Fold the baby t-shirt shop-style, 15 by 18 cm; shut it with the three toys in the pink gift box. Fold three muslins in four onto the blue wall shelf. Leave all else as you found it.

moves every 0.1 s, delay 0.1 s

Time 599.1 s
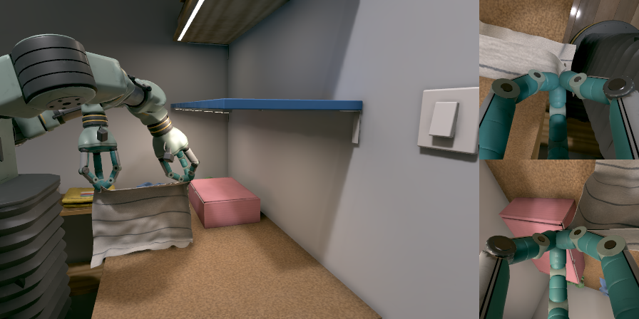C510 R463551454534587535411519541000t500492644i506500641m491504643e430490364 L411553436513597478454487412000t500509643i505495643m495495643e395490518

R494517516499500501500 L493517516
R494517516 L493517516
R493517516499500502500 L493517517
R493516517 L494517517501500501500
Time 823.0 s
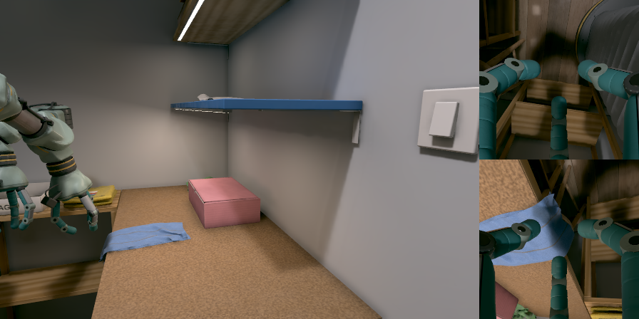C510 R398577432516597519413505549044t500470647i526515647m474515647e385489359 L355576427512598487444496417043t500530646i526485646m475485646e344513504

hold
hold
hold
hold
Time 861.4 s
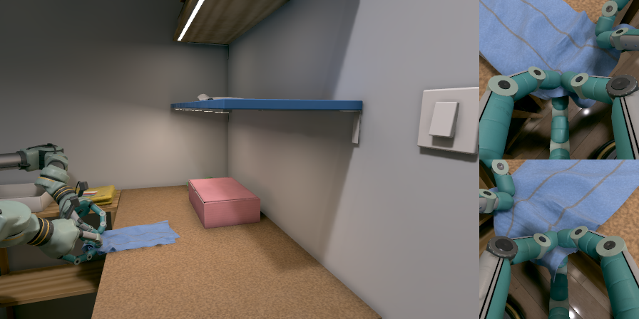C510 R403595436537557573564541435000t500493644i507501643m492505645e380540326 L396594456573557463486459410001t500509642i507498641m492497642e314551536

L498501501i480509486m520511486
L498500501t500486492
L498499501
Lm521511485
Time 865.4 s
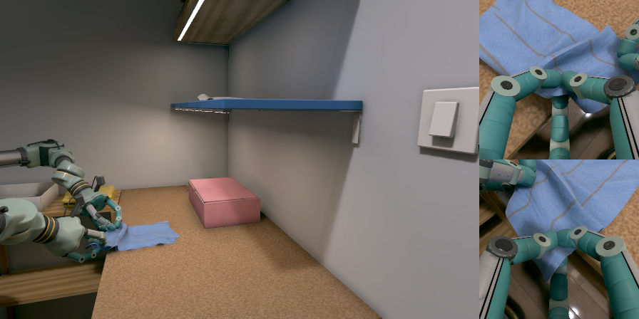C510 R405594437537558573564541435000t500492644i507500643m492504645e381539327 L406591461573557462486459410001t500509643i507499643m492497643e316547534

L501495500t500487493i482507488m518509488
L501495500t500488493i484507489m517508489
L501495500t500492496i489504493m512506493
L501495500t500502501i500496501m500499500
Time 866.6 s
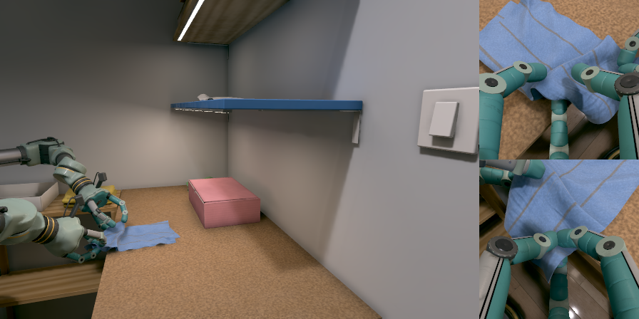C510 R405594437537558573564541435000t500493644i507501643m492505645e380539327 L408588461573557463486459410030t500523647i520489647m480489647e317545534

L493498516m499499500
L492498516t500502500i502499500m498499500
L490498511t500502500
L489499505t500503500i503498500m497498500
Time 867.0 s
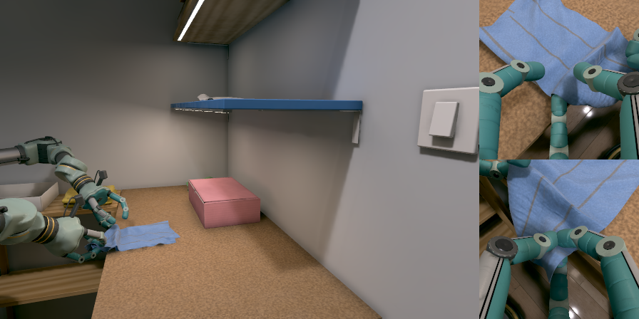C510 R405594437537558573564541435000t500493644i507501643m492505645e380539327 L406588466573557463486459410035t500525647i522487647m478487647e313544537

L487500500t500503500
L486501498t500503500i503498500m497498500e495501503
L488505497t500504500i503498500m497498500e497502502
L493509495i503498500m497498500
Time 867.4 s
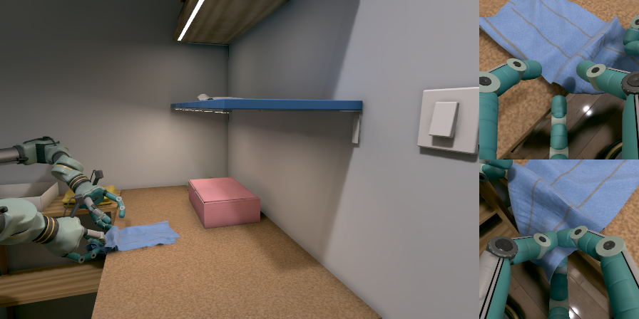C510 R405594437537558573564541435000t500493644i507501643m492505645e380539327 L401588467573557463486459410042t500529647i525486647m475485647e309545539

L497514495t500504500i504498500m496498500
L499515495
L501514496t500504500i503498500m496498500
L502510497i503498500
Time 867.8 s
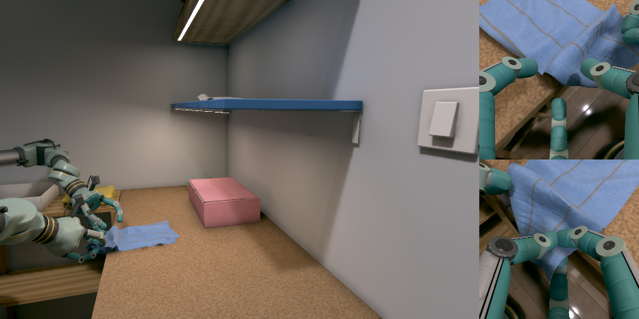C510 R405594437537558573564541435000t500493644i507501643m492505645e380539327 L400593466573557463486459410051t500533647i529483647m471483647e309548539

L502507497
L501504498
hold
hold
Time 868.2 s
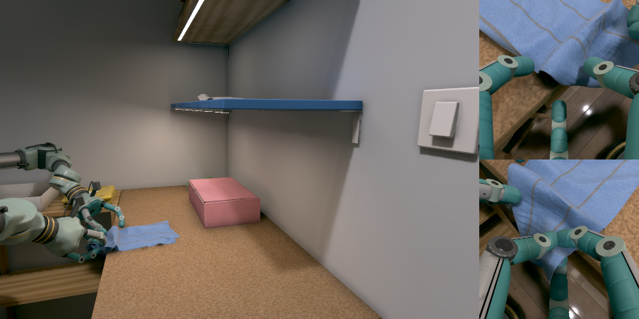C510 R405594437537558573564541435000t500493644i507501643m492505645e380539327 L401597465573557463486459410057t500536647i532482647m469482647e311551538

hold
L500499499i499500500
L500499498t500498499i498501499m502501499
L501500495t500499500i499501500m501501500
L501500493
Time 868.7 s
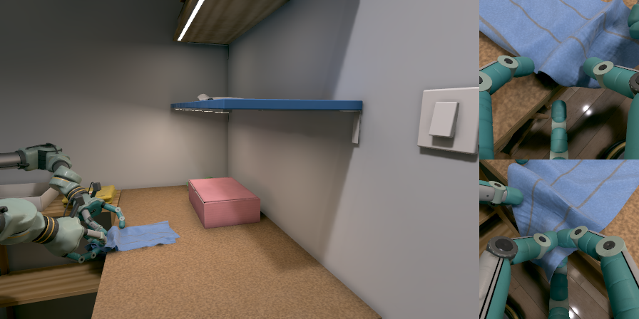C510 R405594437537558573564541435000t500493644i507501643m492505645e380539327 L401597465573557463486459410055t500535646i531482647m469482647e311551538

L502501492t500497499i495503499m505503499
L502501491t500498500i498501500m502501500
L502501490t500496499i495503499m505503499
L501500490t500501500i500500501m500500501
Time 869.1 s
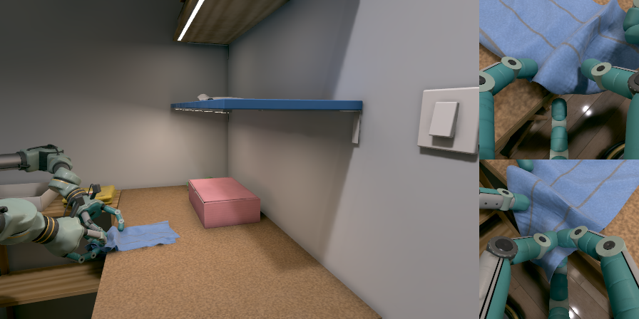C510 R405594437537558573564541435000t500493644i507501643m492505645e380539327 L402598461573557463486459410049t500533646i528484646m472484646e313552536

L502500489t500500501i501500500m499499500
L502499488i501499500m499499500
L503499488
L502499488t500499500i499500500m501501500
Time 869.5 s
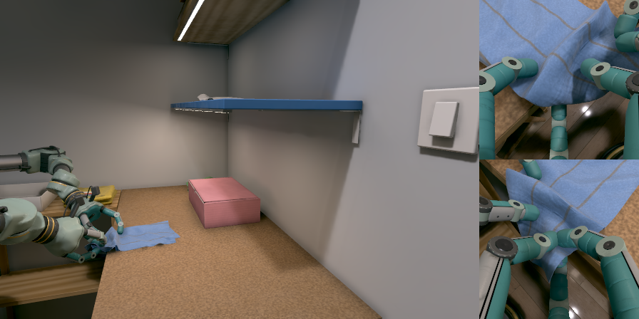C510 R405594437537558573564541435000t500493644i507501643m492505645e380539327 L403598457573557463486459410049t500533647i528484646m472484646e316553534

L501499491
L499498495t500497499i498501500m502501500
L496495498t500495499i496503499m504502499
L493493499t500496500i498502500m502501500
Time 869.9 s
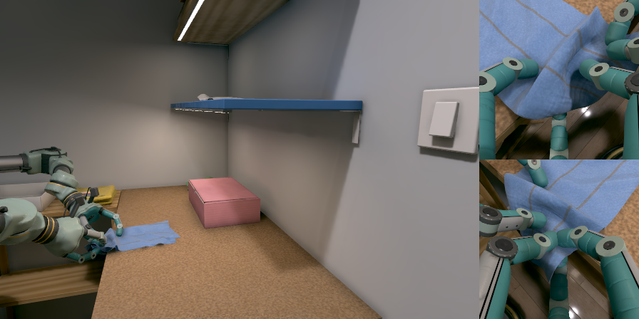C510 R405594437537558573564541435000t500493644i507501643m492505645e380539327 L404598454573557463486459410046t500531647i527484646m474485646e319554532

L491491500t500496499i495503499m505503499
L491491500t500491497i488507496m512507496e497491503
L491492501t500499500i499500500m501500500e496491504
L491493502t500494499i493504498m506504498e496494503
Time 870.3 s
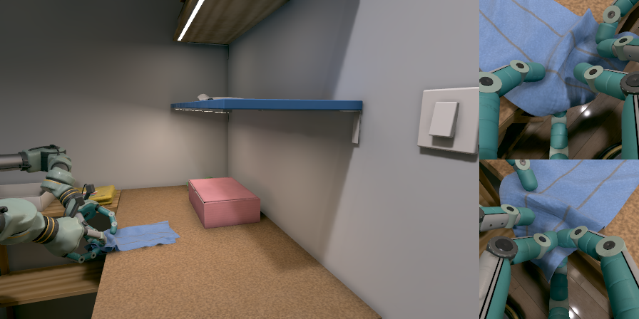C510 R405594437537558573564541435000t500493644i507501643m492505645e380539327 L401595454573557463486459410028t500523645i519489644m482489644e318552533

L490494502t500501502i502499502m498499502
L490494501t500499500i497501500m502502500
L492496500t500492497i489506496m511506496
L493497500t500500501i500500501m500500501
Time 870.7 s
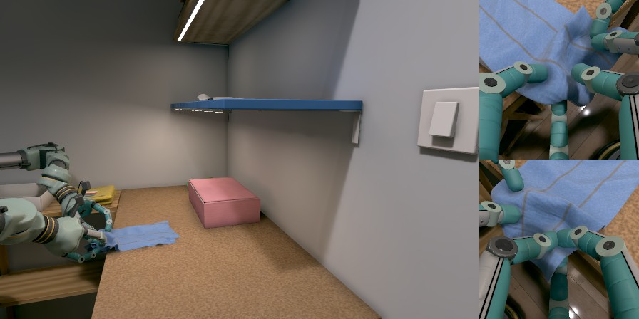C510 R405594437537558573564541435000t500493644i507501643m492505645e380539327 L398593455573557463486459410027t500522646i518490645m482490645e316550535

L495497501t500495499i495503498m505503498
L496497501t500502502i505498503m496497503
L497498500t500498500i498501500m502501500
Lt500494498i492505497m508505497
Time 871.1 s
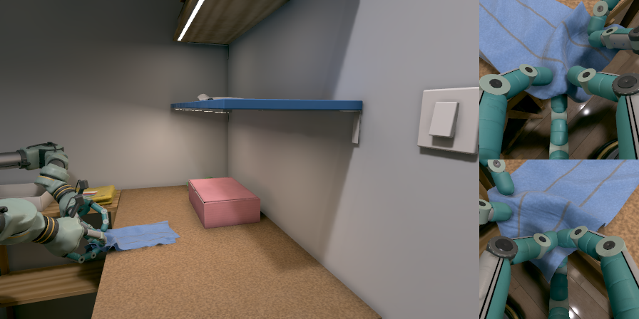C510 R405594437537558573564541435000t500493644i507501643m492505645e380539327 L396593455573557463486459410019t500519645i515492645m485491645e315550536

Lt500501501i502499501m498499501
hold
hold
hold
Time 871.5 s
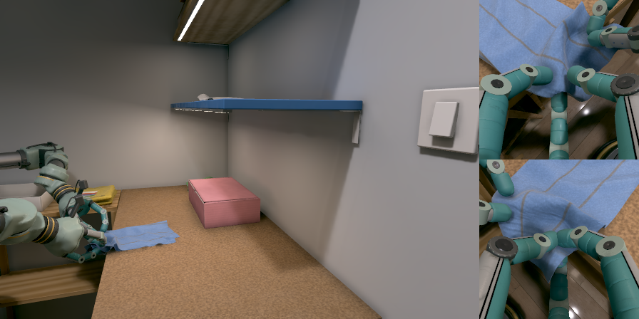C510 R405594437537558573564541435000t500493644i507501643m492505645e380539327 L396593455573557463486459410021t500519646i516491646m484491646e314550536

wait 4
L499499499
Lt500499500
L498500498t500495498i494503498m506503498
L497500498t500495500i497502501m503502501
L497501498i497501501m503502501
L498501498t500498500i497502499m503502499
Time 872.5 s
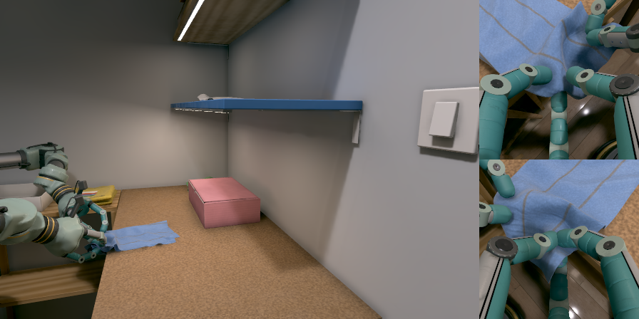C510 R405594437537558573564541435000t500493644i507501643m492505645e380539327 L396593455573557463486459410016t500516646i514492645m486492645e315550535

L498501498t500500501i499500500m501500500
L497500499t500496500i496502500m504502500
L497501500
L497501500t500495500i496502500m504502500
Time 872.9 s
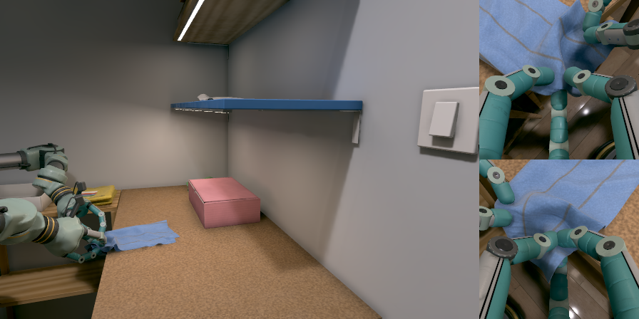C510 R405594437537558573564541435000t500493644i507501643m492505645e380539327 L395594454573557463486459410012t500514647i512493646m488493646e315551535

L497501500t500495500i496503500m504503500
Lt500495500i496503500m504503500
Lt500495500i495503500m505503500
Lt500494499i494503499m506503499
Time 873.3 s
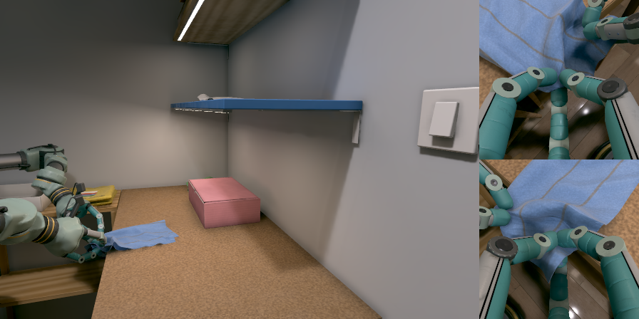C510 R405594437537558573564541435000t500493644i507501643m492505645e380539327 L394595455573557463486459410003t500509647i509495647m491495647e314551536

Lt500493499i493504499m507504499
Lt500496498i495503497m505503497
Lt500486492i483510489m518510489
Lt500476486i472516479m528516479
Lt500472482i466519472m534520472
Li467519472
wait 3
R499497498 L499496500
R498494497 L500493501
